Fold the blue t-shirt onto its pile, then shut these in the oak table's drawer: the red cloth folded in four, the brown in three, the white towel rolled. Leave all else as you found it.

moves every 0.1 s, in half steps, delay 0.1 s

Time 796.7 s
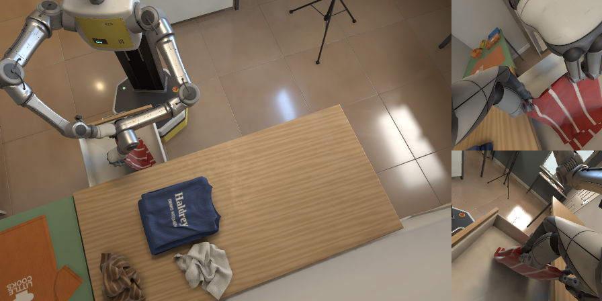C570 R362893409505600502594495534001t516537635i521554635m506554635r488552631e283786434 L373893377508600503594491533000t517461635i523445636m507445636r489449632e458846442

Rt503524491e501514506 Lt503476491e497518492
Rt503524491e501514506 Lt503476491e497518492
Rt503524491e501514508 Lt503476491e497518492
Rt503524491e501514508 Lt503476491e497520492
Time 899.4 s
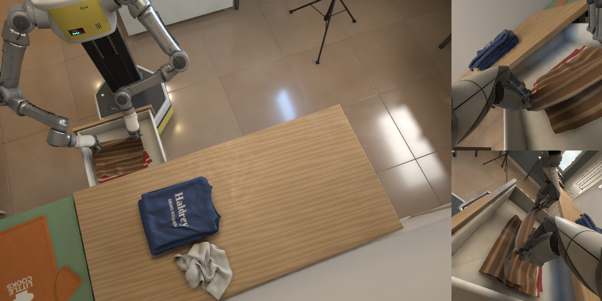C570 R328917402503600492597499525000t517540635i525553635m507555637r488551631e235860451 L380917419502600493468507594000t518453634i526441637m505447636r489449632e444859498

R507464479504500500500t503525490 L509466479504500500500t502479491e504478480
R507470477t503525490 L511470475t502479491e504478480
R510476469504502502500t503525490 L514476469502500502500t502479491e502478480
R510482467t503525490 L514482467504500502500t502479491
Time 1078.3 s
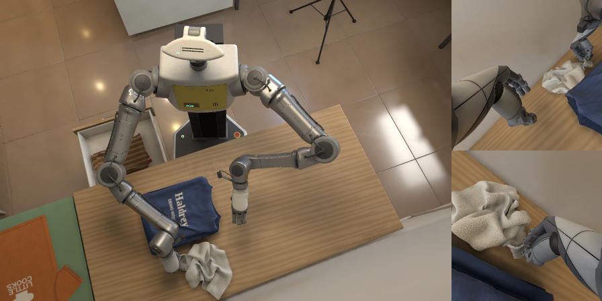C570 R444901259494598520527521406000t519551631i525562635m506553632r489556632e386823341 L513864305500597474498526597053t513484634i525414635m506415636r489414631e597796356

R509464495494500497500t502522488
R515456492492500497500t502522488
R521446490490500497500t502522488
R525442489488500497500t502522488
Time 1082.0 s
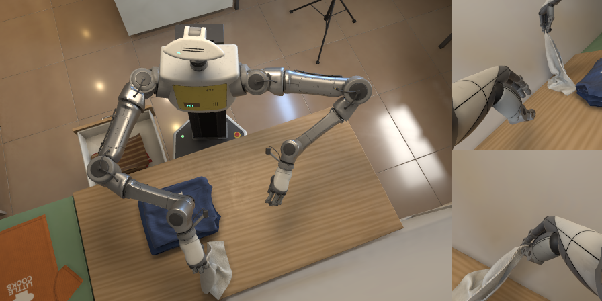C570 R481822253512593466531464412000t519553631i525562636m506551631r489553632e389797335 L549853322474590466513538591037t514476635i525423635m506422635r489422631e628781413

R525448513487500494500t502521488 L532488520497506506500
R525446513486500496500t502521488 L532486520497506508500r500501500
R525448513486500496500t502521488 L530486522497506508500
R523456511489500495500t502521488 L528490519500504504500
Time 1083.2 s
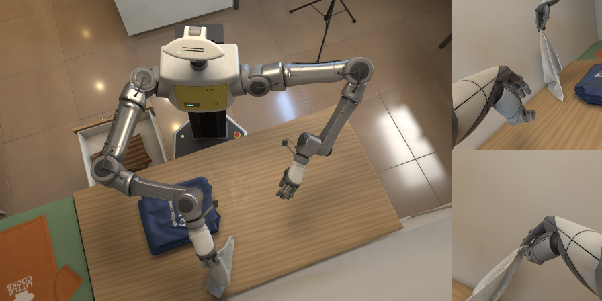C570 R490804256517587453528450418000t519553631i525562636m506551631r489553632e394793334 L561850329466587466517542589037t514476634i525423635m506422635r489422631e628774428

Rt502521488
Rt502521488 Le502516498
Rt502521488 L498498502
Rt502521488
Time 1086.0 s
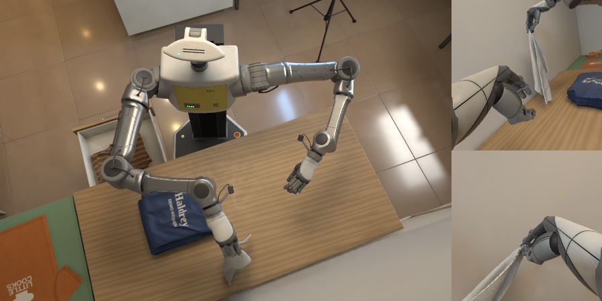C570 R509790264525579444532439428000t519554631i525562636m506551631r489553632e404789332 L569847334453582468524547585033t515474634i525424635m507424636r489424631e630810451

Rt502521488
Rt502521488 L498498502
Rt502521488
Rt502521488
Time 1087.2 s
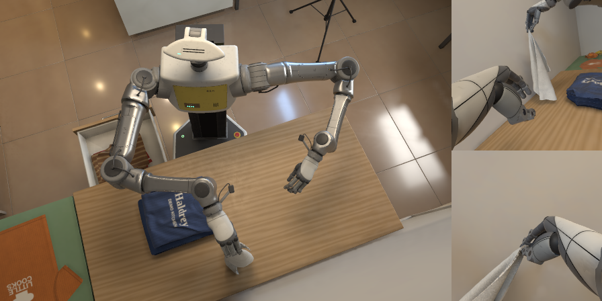C570 R509789264525579444532439428000t519554631i525562636m506551631r489553632e404789332 L569847334452582468524547585033t515474634i525424635m507425636r489424631e630811451

Rt502521488
Rt502521488
Rt502521488
Rt502521488
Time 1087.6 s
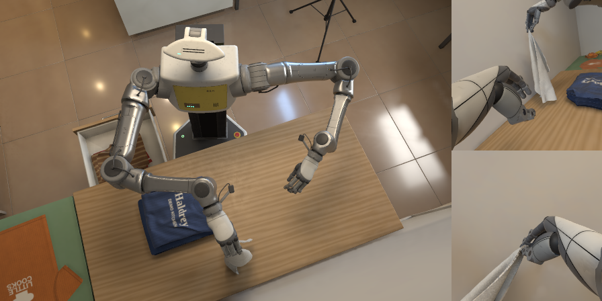C570 R509789264525579444532439428000t519554631i525562636m506551631r489553632e404789332 L569847334452582468524547585033t515474634i525424635m507425636r489424631e630811451

Rt502521488
Rt502521488
Rt502521488 B499503500
Rt502521488 B495510501
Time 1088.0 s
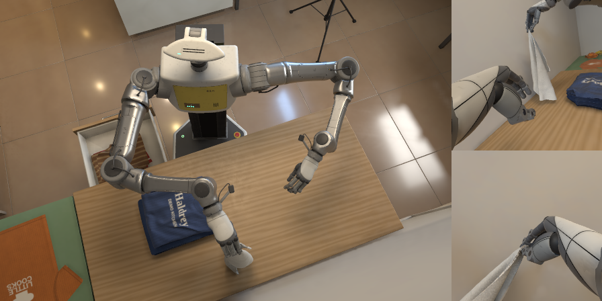C570 R509789264525579444532439428000t519554631i525562636m506551631r489553632e404789332 L569847334452582468524547585033t515474634i525424635m507425636r489424631e630811451

Rt502521488 B490519502
Rt502521488 L505498507 B485528502
Rt502521488 B480537503
Rt502521488 B477544504
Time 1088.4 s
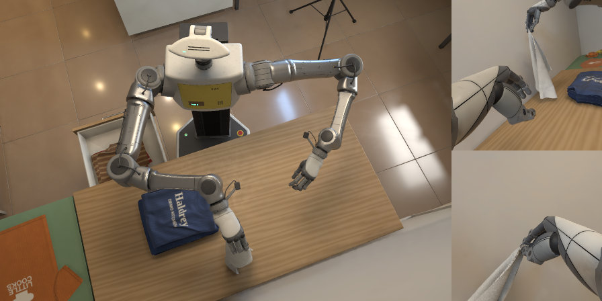C570 R519789269526579444532439428000t519554631i525562636m506551631r489553632e417789338 L579847340452582468524547585033t515474634i525424635m507425636r489424631e642811460

Rt502521488 B474550504
Rt502521488 B471554504
Rt502521488 B470557505
Rt502521488 B470558505
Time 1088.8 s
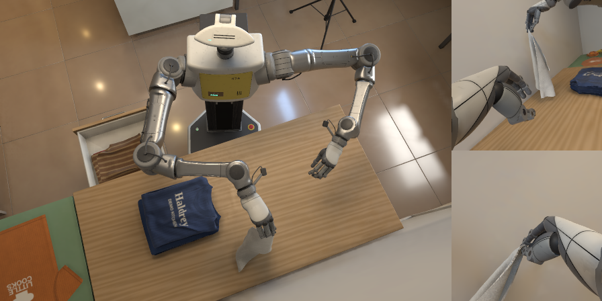C570 R540789280526579444533439428000t519554631i525562636m506551631r489553632e435789347 L600847352453582468523547585033t515474634i525424635m507425636r489424631e658811470

Rt502521488 B470558505
Rt502521488 B470556505
Rt502521488 B472552504
Rt502521488 B476547504
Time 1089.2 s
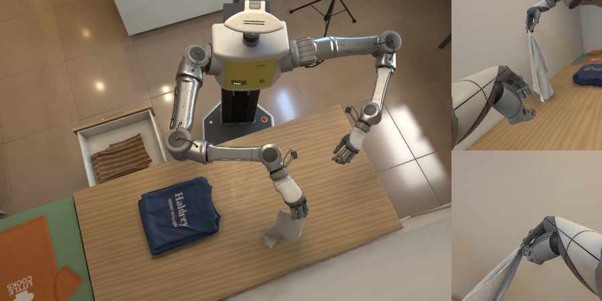C570 R569789295527579445534439429000t519554631i525562636m506551631r489553632e461789360 L627847368453582467522547586033t515474634i525424635m507425636r489424631e683811487

Rt502521488 B479540503
Rt502521488 B483532503
Rt502521488 B488523502
Rt502521488 B493514501
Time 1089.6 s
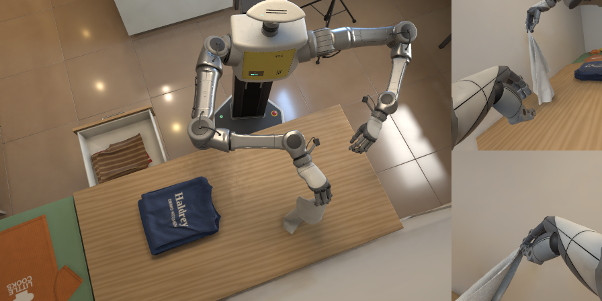C570 R588789306527579445535439429000t519554631i525562636m506551631r489553632e480789370 L646847379453582466521547586033t515474634i525424635m507425636r489424631e701810498

Rt502521488
Rt502521488
Rt502521488
Rt502521488
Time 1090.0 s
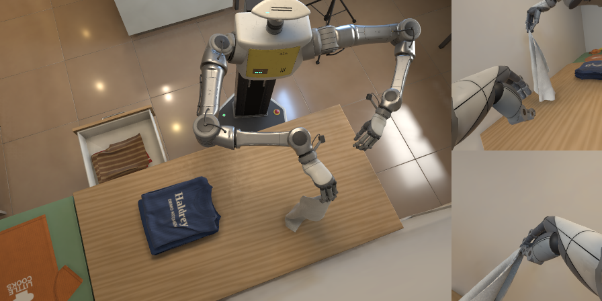C570 R591789308527579445535439429000t519554631i525562636m506551631r489553632e483789372 L649847381453582466521547586033t515474634i525424635m507425636r489424631e704810501

Rt502521488
Rt502521488
Rt502521488
Rt502521488
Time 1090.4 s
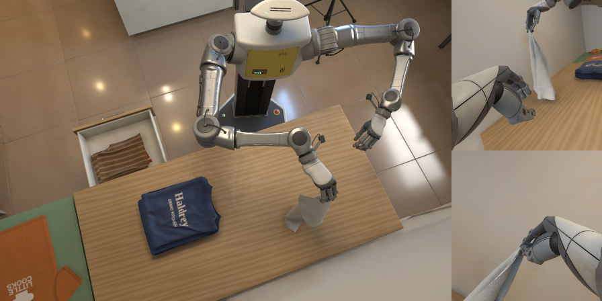C570 R592789309527579445535439429000t519554631i525562636m506551631r489553632e484789372 L649847382453582466521547586033t515474634i525424635m507425636r489424631e704811501

Rt502521488
Rt502521488
Rt502521488
Rt502521488
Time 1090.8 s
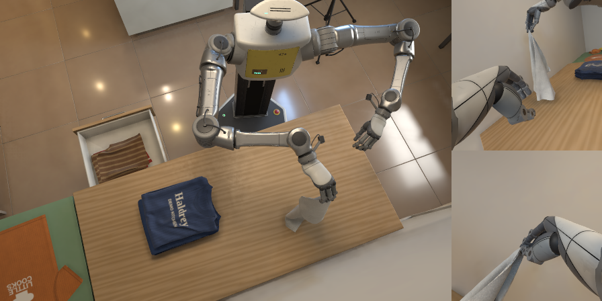C570 R591789308527579445535439429000t519554631i525562636m506551631r489553632e483789372 L649847381454582466521547586033t515474634i525424635m507425636r489424631e704811501

Rt502521488
Rt502521488
R489496505502508500500t502521488 L488498501502496504500
R481494508504520498500t502521488 L474500499503490512500
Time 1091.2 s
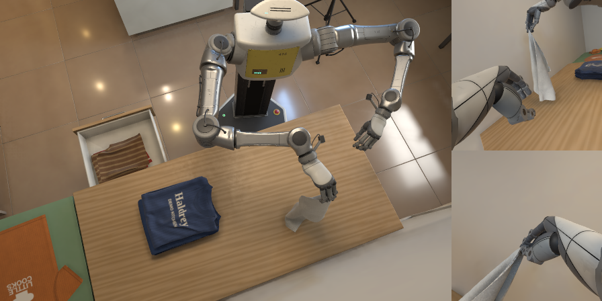C570 R591789308527579445534439429000t519554631i525562636m506551631r489553632e484789372 L649847381453582466520547586033t515474634i525424635m507425636r489424631e704810501

R475490509506526499500t502521488 L464500498504486517500
R473490509508530499500t502521488e524478499 L464500496504486519500
R473490509508530499500t502521488 L462500496504486519500
R475492509508530499500t502521488 L462502496504486519500
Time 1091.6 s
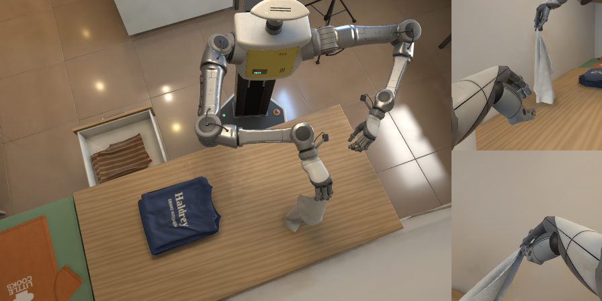C570 R586788309518581445521442421000t519554630i525562636m506551631r489553632e486787372 L642847380447577464507546588033t515474634i525424635m507425636r489424631e704810499

R473494509508530501500t502521488 L464502496506484519500
R473490509508532501500t502521488 L462500496506484519500
R473490509508532501500t502521488 L462502497504486519500
R475490509508530499500t502521488 L462502497504486517500
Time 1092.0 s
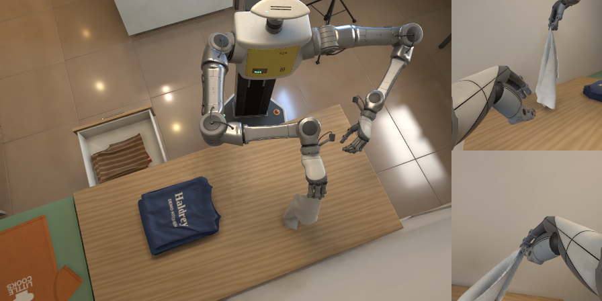C570 R580787311507584447503447415000t519554630i525563636m506551631r489553632e491784372 L634848378441571461490542590033t515474634i525424635m507425636r489424631e705809494

R475490509508530499500t502521489e528480503 L464500498504486517500
R473492507508530501500t502521489e530478504 L462500497504486519500
R473490507506530501500t502521489 L462502496504486519500e500520466
R473490507508530501500t502520488i496477490m500498499 L462502496504486517500e498524464
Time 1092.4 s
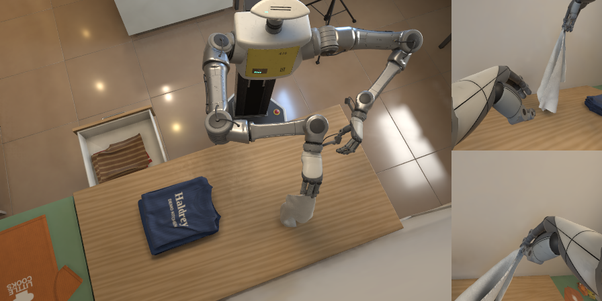C570 R575786312496588452483452414000t520555630i526563636m506551631r489553632e496780372 L626848377436563456475537590033t515474634i525424635m507425636r489424631e705812488

R473492507508530499500t502520488 L462500496504486517500
R473492509508532499500t502520489 L460500497506486519500
R473492509508530501500t501519490i490482492e521452511 L460502497506486519500
R473492507508530501500t501518490m500498500e512414520 L462502497504484519500
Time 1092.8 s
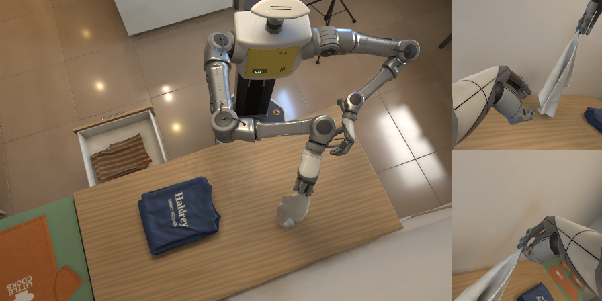C570 R569785313486590459463457417000t520556629i532558635m506551631r489553632e502778373 L618849375432556451461529587033t515474634i525424635m507425636r489424631e704820481

R471488507508530499500t501518490i491482492e511410525 L462500497504484517500
R471488509508530499500t501518489i493480491r500499500e515422528 L462502497504486517500
R477490505506522499500t501518489m500498499e518448520 L470500496505490513500
Rt501518489
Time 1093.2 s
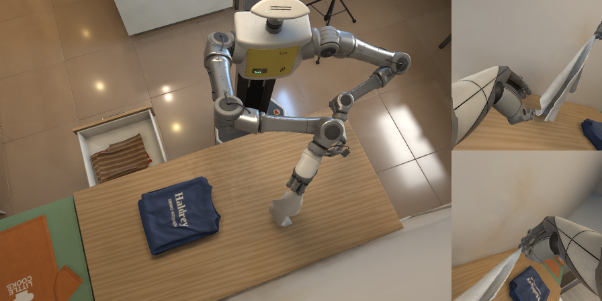C570 R563784315478592469446462425000t520557630i529560636m506550631r489553632e503760378 L610849374431548445448519583033t515474634i525424635m507425636r489424631e700834475

Rt501518489i493479491 L496498502
Rt501518489
R497496506t501518490
Rt501519489
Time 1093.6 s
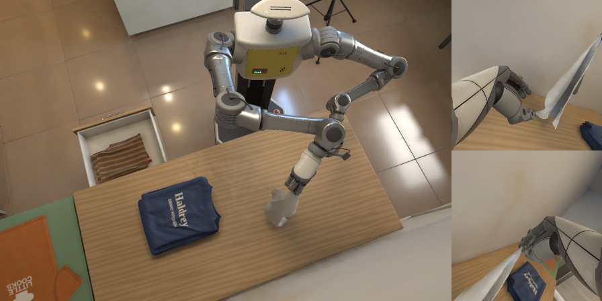C570 R562783315477593471442463427000t520557630i529561636m506549631r489552632e504757379 L608849373431547445445517582033t515474634i525424635m507425636r489424631e699837473

Rt501519489
Rt501519489 L496498502
Rt501519489 L496498500
Rt501519489
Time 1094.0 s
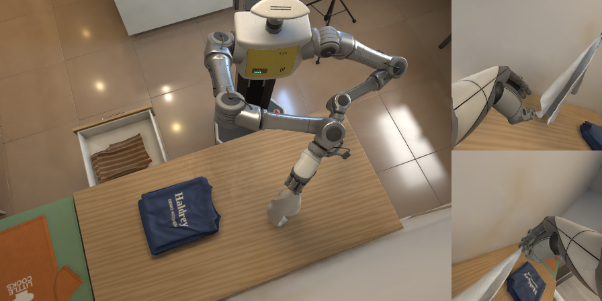C570 R562783315477593471443463427000t520557630i529561636m506549631r489552632e504757379 L608849373431547445446517582033t515474634i525424635m507425636r489424631e699837473

Rt501519489
Rt501519489
Rt501519489
Rt501519489
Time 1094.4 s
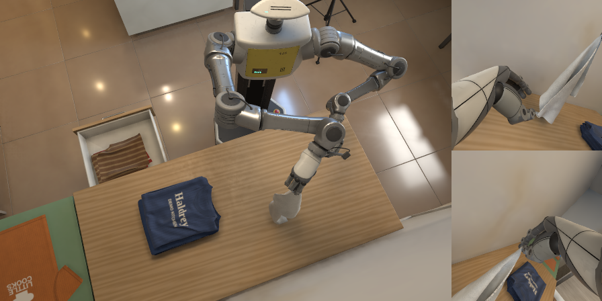C570 R562783315477593471443463427000t520557630i529561636m506549631r489552632e504757379 L608849373431547445446517582033t515474634i525424635m507425636r489424631e699837473

Rt501519489
Rt501519489
Rt501519489
Rt501519489
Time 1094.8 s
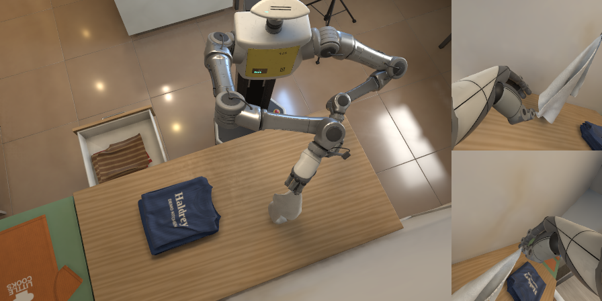C570 R562783315477593471443463427000t520557630i529561636m506549631r489552632e504757379 L608849373431547445446517582033t515474634i525424635m507425636r489424631e699837473

Rt501519489
Rt501519489
Rt501519489
Rt501519489
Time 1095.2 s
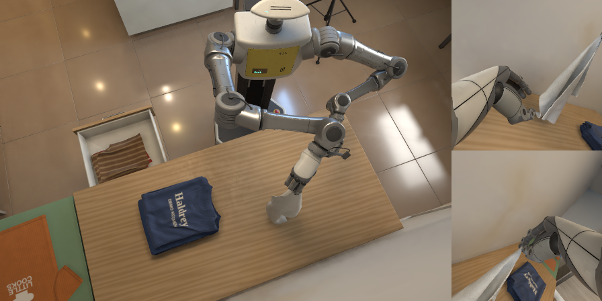C570 R562783315477593471443463427000t520557630i529561636m506549631r489552632e504757379 L608849373431547445446517582033t515474634i525424635m507425636r489424631e699837473

Rt501519489
Rt501519489
Rt501519489
Rt501519489
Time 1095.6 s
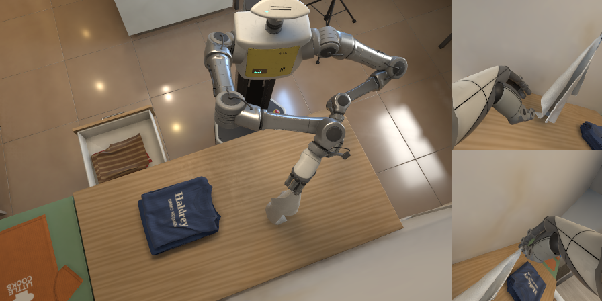C570 R562783315477593471443463427000t520557630i529561636m506549631r489552632e504757379 L608849373431547445446517582033t515474634i525424635m507425636r489424631e699837473

Rt501519489
Rt501519489
Rt501519489
Rt501519489
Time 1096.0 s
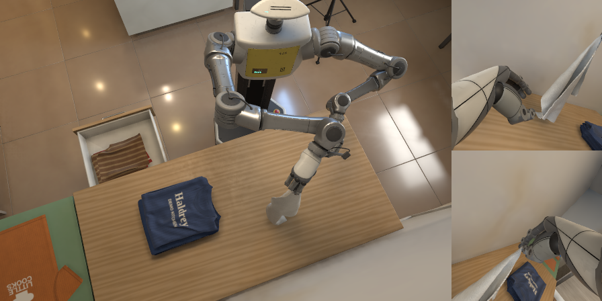C570 R562783315477593471443463427000t520557630i529561636m506549631r489552632e504757379 L608849373431547445446517582033t515474634i525424635m507425636r489424631e699837473

Rt501519489
Rt501519489
Rt501519489
Rt501519489
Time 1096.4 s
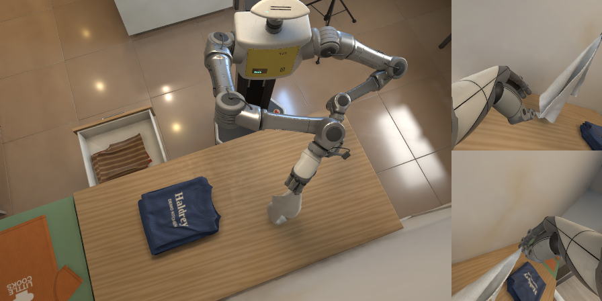C570 R562783315477593471443463427000t520557630i529561636m506549631r489552632e504757379 L608849373431547445446517582033t515474634i525424635m507425636r489424631e699837473

Rt501519489
Rt501519489
Rt501519489
Rt501519489
Rt501519489
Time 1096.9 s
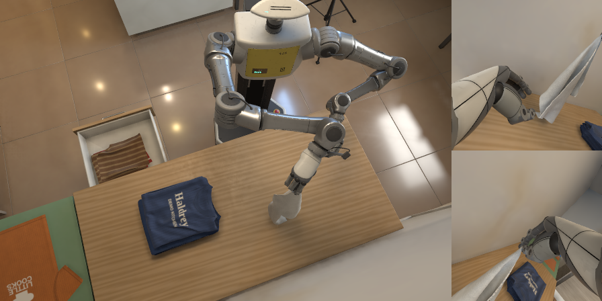C570 R562783315477593471443463427000t520557630i529561636m506549631r489552632e504757379 L608849373431547445446517582033t515474634i525424635m507425636r489424631e699837473

Rt501519489
Rt501519489
Rt501519489
Rt501519489
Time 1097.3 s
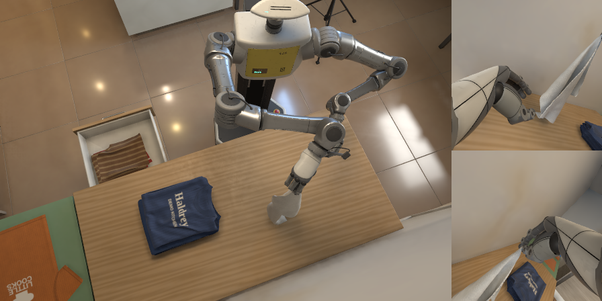C570 R562783315477593471443463427000t520557630i529561636m506549631r489552632e504757379 L608849373431547445446517582033t515474634i525424635m507425636r489424631e699837473

Rt501519489
Rt501519489
Rt501519489
Rt501519489
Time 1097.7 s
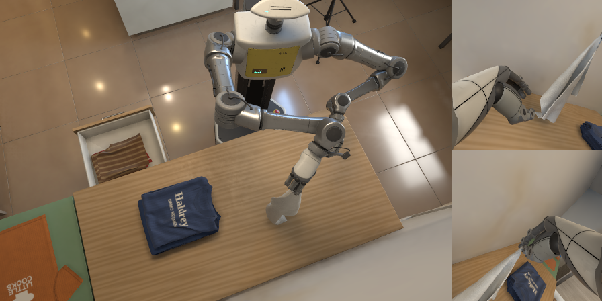C570 R562783315477593471443463427000t520557630i529561636m506549631r489552632e504757379 L608849373431547445446517582033t515474634i525424635m507425636r489424631e699837473

Rt501519489
Rt501519489
Rt501519489
Rt501519489
Rt501519489
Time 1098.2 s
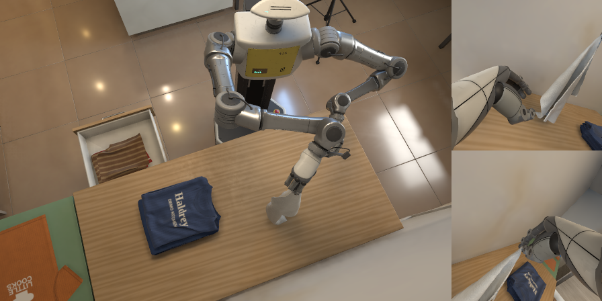C570 R562783315477593471443463427000t520557630i529561636m506549631r489552632e504757379 L608849373431547445446517582033t515474634i525424635m507425636r489424631e699837473

Rt501519489
Rt501519489
Rt501519489
Rt501519489
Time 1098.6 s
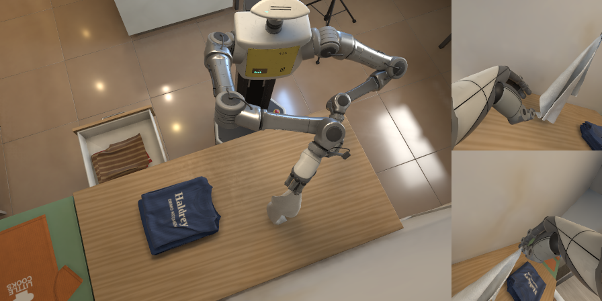C570 R562783315477593471443463427000t520557630i529561636m506549631r489552632e504757379 L608849373431547445446517582033t515474634i525424635m507425636r489424631e699837473

Rt501519489
Rt501519489
Rt501519489
Rt501519489
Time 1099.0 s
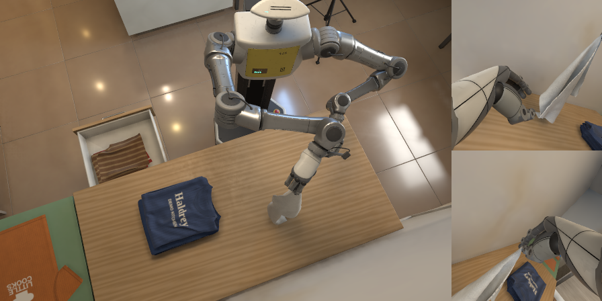C570 R562783315477593471443463427000t520557630i529561636m506549631r489552632e504757379 L608849373431547445446517582033t515474634i525424635m507425636r489424631e699837473

Rt501519489
Rt501519489
Rt501519489 Lt500501500m500501500r500501500
Rt501519489 L487496490500496502500t500499500i500501500
Rt501519489 L469496472502490500500t500494499i500504499m500502499
Rt501519489 L455496458504486500500t500499500i500501500m500501500
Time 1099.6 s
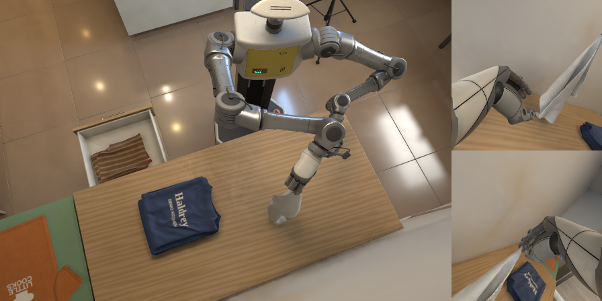C570 R562783315477593471443463427000t520557630i529561636m506549631r489552632e504757379 L608849372432546444444517581033t515474634i525424635m507425636r489425631e698839471

Rt501519489 L451496456506484501500m500499500e449554405
Rt501519489 L453496456506484499500e447544405
Rt501519489 L455496458506486499500m500499500e440540410
Rt501519489 L452492466504484500500e430544415
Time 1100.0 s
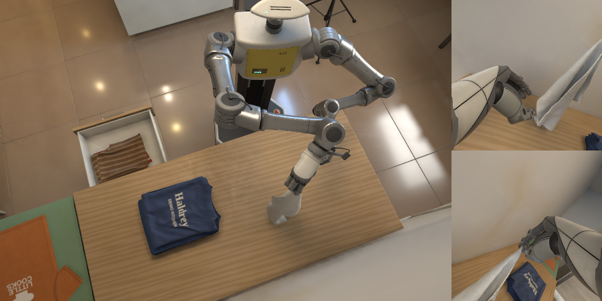C570 R562783315477593471443463427000t520557630i529561636m506549631r489552632e504757379 L598849362438548438436513575031t515473634i525426635m507425635r489425631e687850452

Rt501519489 L449488476504478502500e415548415
Rt501519489 L446484481504474502500e403546416
Rt501519489 L444484483504474502500e397540421
Rt501519489 L444484483502476502500e396532429
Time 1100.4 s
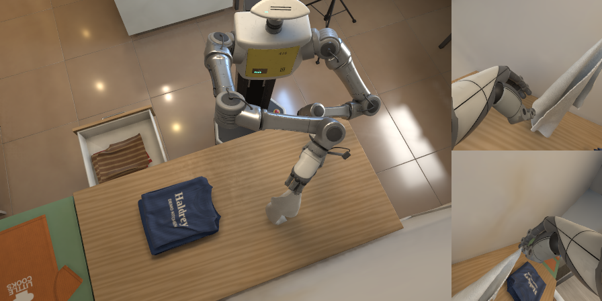C570 R562783315477593471443463427000t520557630i529561636m506549631r489552632e504757379 L587847354449550430423509563032t515473634i525425635m507425635r489425631e663863430

Rt501519489 L446484481502474502500e389530438
Rt501519489 L446486481502474504500e379534453
Rt501519489 L444484483503474504500t500501500r500501500e373532465
Rt501519489 L442484481502472504500t500499500i500501500e364528474
